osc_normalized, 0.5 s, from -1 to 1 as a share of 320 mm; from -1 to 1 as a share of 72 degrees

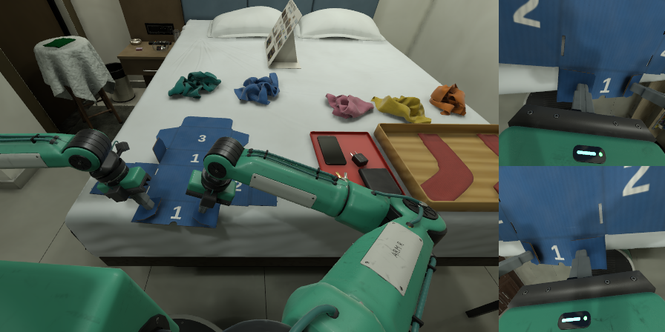R 449 -96 727, 1 34 -94, -1 -94 -34, 0. L 448 55 728, 0 -34 -94, -1 -94 34, 0. Base. Camera 99 -236 1262, 70 3 -72, 6 -100 2

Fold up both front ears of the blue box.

[0.000, -0.040, 0.078, -0.096, 0.001, 0.000, 1.00, 0.003, 0.041, 0.079, 0.094, 0.002, -0.001, 1.00, 0.000, 0.000, 0.000]
